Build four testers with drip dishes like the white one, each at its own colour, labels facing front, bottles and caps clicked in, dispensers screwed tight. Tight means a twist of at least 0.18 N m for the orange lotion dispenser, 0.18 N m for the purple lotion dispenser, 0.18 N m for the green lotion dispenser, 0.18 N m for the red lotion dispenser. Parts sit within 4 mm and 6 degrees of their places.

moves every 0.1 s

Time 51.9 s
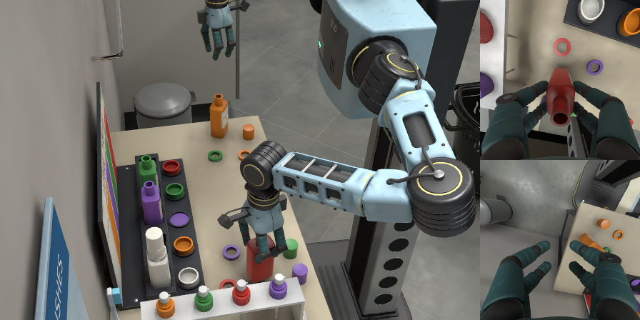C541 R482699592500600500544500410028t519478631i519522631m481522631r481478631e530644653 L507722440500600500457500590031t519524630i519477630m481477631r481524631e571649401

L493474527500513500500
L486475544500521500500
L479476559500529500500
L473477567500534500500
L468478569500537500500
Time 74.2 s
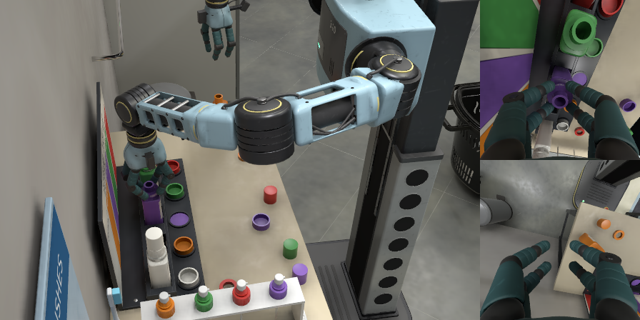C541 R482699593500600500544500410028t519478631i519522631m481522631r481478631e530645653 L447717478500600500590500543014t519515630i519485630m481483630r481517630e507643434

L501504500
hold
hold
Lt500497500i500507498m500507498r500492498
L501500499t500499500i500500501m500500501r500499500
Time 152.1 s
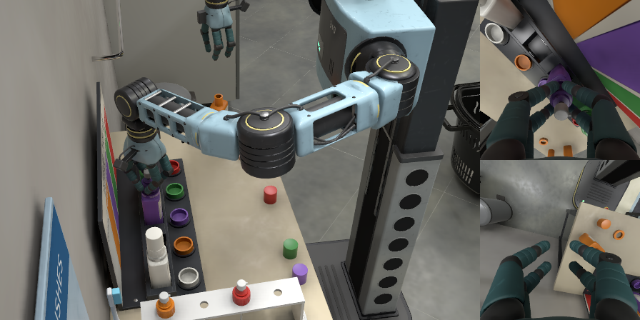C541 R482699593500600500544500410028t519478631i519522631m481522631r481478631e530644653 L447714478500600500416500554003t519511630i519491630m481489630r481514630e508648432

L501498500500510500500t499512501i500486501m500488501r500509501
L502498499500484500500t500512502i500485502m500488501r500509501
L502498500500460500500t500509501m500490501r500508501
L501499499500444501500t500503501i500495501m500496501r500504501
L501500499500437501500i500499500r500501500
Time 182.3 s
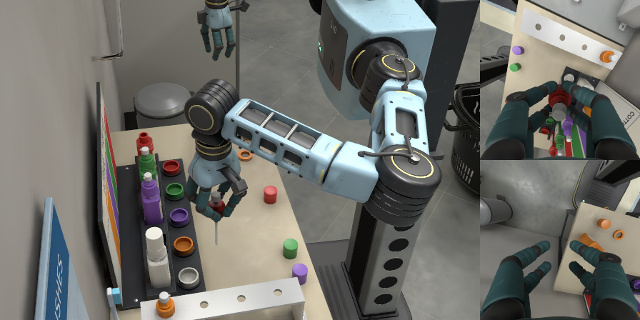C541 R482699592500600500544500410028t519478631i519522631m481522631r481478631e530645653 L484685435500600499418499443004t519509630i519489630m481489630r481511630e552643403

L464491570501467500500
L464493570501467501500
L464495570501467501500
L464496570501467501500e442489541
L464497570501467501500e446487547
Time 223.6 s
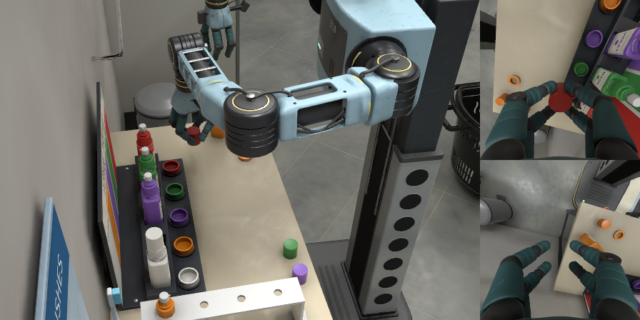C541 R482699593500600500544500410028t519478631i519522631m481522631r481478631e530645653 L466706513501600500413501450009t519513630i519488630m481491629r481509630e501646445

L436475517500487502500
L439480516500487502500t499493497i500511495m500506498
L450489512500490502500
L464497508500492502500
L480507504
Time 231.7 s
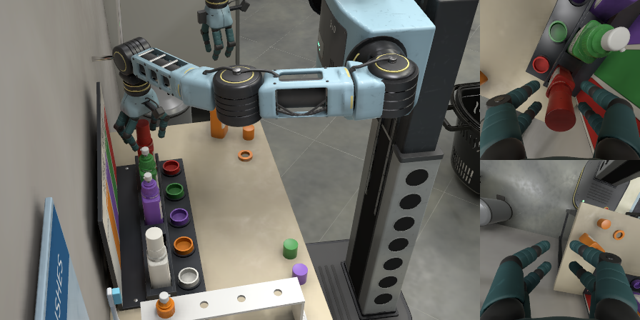C541 R482699593500600500544500410028t519478631i519522631m481522631r481478631e530645653 L439714521500600500424500435058t519537631i519463631m481463631r481537631e497651470

L508455490
L513458483t500495500i500505500m500505500r500495500
L517465477
L517474476t500495500i500505500m500505500r500495500
L513489482t500495500i500505500m500505500r500495500
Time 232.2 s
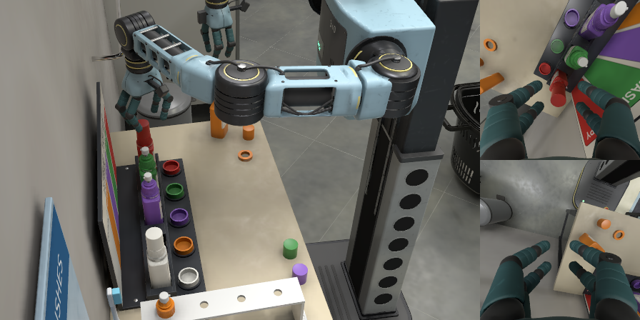C541 R482699593500600500544500410028t519478631i519522631m481522631r481478631e530645653 L443697515499600500424499434050t519533631i519467631m481467631r481534631e498642458

L507500491t500495500i500505500m500505500r500495500
L503508497t500498500
L501509499t500495500i500509499m500509499r500491499
L501506499t500499500i500503500m500503500r500497500
Lt500495500i500507499m500507499r500493499
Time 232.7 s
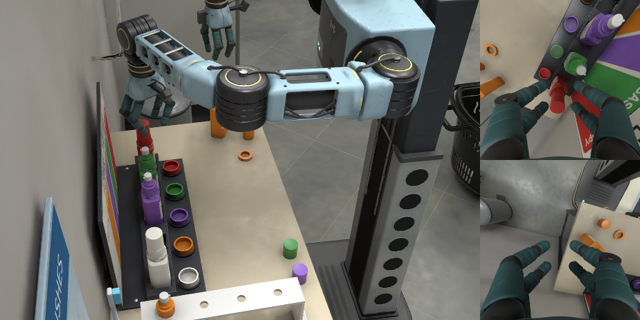C541 R482699593500600500543500410028t519478631i519522631m481522631r481478631e530645653 L445698512500600500424500435036t519527631i519475631m481475630r481525630e498643456

Lt500501501i500497501m500497501r500503501
hold
hold
Lt500501500r500502500 B500503500
Li500499500m500499500 B499513501
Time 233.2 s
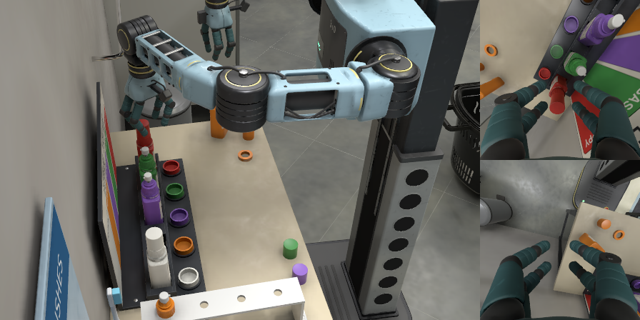C541 R482699593500600500544500410028t519478631i519522631m481522631r481478631e530645652 L445698511500600500424500435039t519528632i519473632m481473631r481528631e498643455

B497527502
B496540504
B496550505
B495557505
B494560505
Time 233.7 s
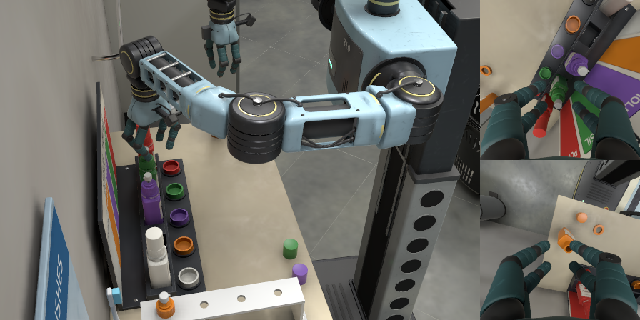C541 R486699568500600500545500411028t519478631i519522631m481522631r481478631e533645629 L450698487500600500425500433039t519528631i519472632m481472631r481528631e504643432

B494560505
B495556504
B496550504
B496540504
B497528503
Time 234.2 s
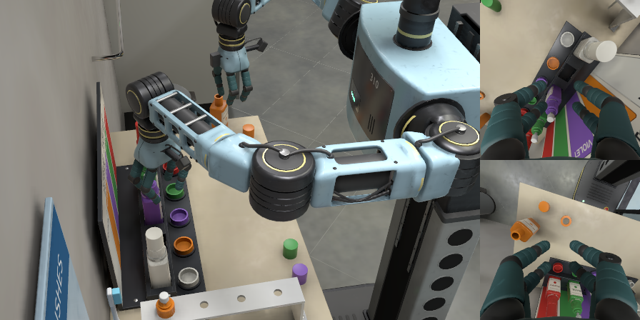C541 R492699541500600500546500411028t519478631i519522631m481522631r481478631e538645601 L457698458500600500426500432039t519528631i519472632m481472631r481528631e512643403

B499514501
hold
hold
hold
hold
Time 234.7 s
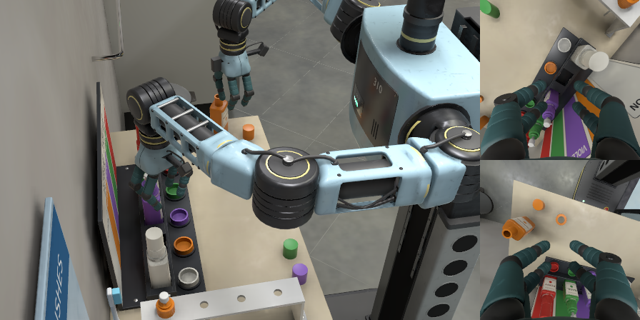C541 R493699537500600500546500411028t519478631i519522631m481522631r481478631e539645597 L458698454500600500427500432039t519528631i519472632m481472631r481528631e513643400

hold
R501498501500497500500 L502499494t500494500i500506500m500506500r500495500
R498500509500492500500t500495500i500505500m500505500r500495500 L502500491
R492504525500481500500t500487500i500513500m500513500r500487500 L503500478500499500500r500495500
R487508539500469500500 L505500463t500497499i500505499m500505499r500495499
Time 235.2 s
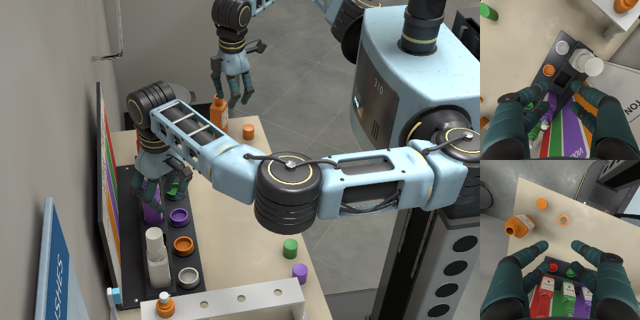C541 R491699539500600500555500417037t519473631i519526632m481526631r481474631e541646598 L459698450500600500427500432029t519522631i519477631m481477631r481524631e514643397

R483511551501459500500 L507501447500498500500t500500499i500501500m500501500r500498500
R482514556501454501500 L508501439
R484516549501459501500 L508502435500498500500t500501500i500499500
R488517538501469501500 L508503434500498500500
R493517523501482500500 L507504435500498499500
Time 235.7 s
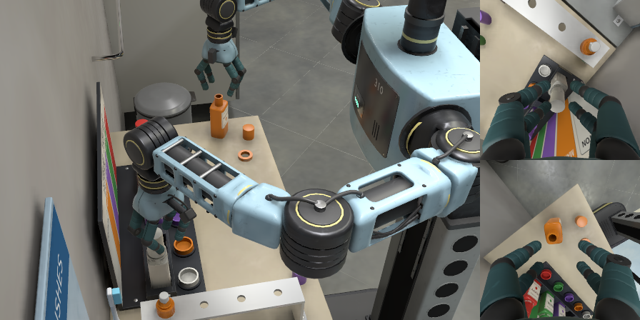C541 R484706561500600499593500464053t519465631i519534631m481535631r481466631e550649600 L461699424499600500429500430028t519522631i519478631m481478631r481522631e523644377

R497516510501491500500 L507506439500498499500
R500512502 L506507450
R501507500 L505509463500499500500
L503511479
L502512490
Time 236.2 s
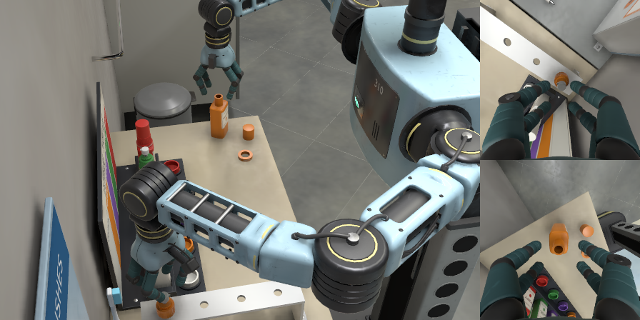C541 R483711564500600500596500471053t519465631i519535631m481535631r481466631e550649600 L463703403500600501430501428028t519522631i519478631m481478631r481522631e531646367

L501511497
L501508499
hold
hold
hold
hold
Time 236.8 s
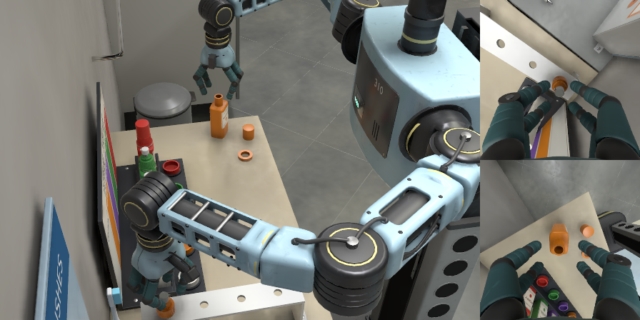C541 R483711564500600500596500471053t519465631i519535631m481535631r481466631e551649600 L463706402500600501430501428028t519522631i519478631m481478631r481522631e531647367

R501500499
L501500501
hold
L501500501
hold
L501499500
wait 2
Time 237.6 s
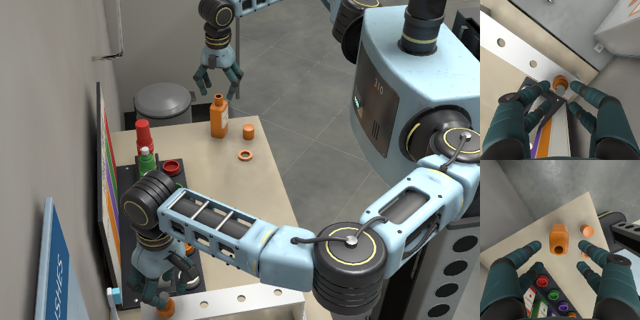C541 R483711564500600500596500471053t519465631i519535631m481535631r481466631e550649600 L463706403500600501430500428028t519522631i519478631m481478631r481522631e531647367

R501505500
R501513501
R501526501
R501535501501501501500t500501500i500499500m500499500r500501500
R501532501t500506499i500491499m500491499r500509499
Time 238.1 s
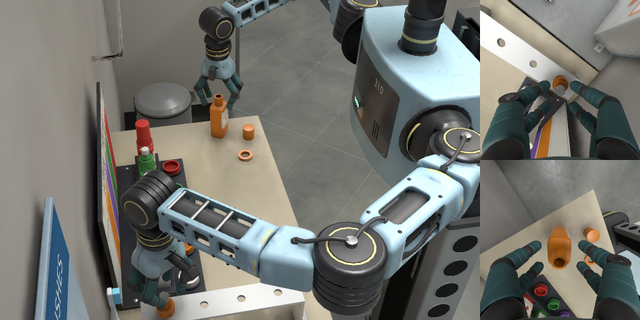C541 R483721565500600501596500471052t519466631i519534631m481534631r481466631e549649600 L463706403500600501430500428028t519522631i519478631m481478631r481522631e531647367

R501522500t500505500i500495500m500495500r500505500
R502511500t500506500i500494500m500494500r500505500
R502505499t500507499i500489498m500490498r500510498
R501501499500500500500t500504500i500495500m500496500r500504500
Rt500505500i500495500m500496500r500499500
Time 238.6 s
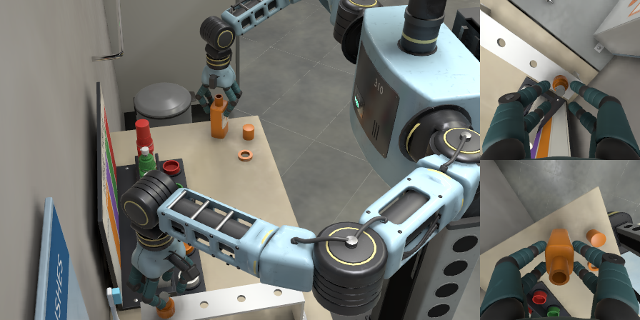C541 R483726565500600501596500470035t519474631i519525631m481526631r481473631e548649600 L463706403500600501430500428028t519522631i519478631m481478631r481522631e531647367

R501499500t500505499i500492498m500492498r500508498
Rt500512496i500480494m500480494r500520494
Rt500519493i500471488m500471489r500530489
hold
R501497499t500517494m500473489
R501493499
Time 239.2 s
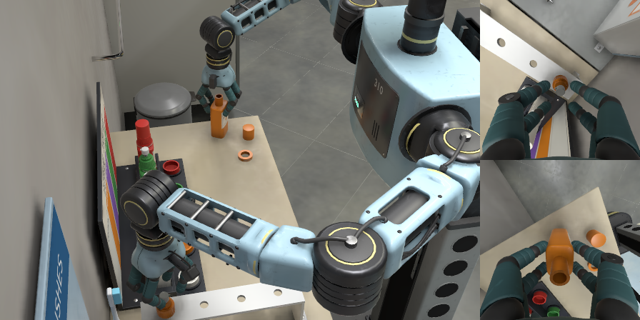C541 R483726565500600501596500470030t519477630i519523631m481523630r481476630e548649600 L463706403500600501430500428028t519522631i519478631m481478631r481522631e531647367

R501488499
R502483496
R503479486500499500500
R505476473500497500500
R506474453500494500500
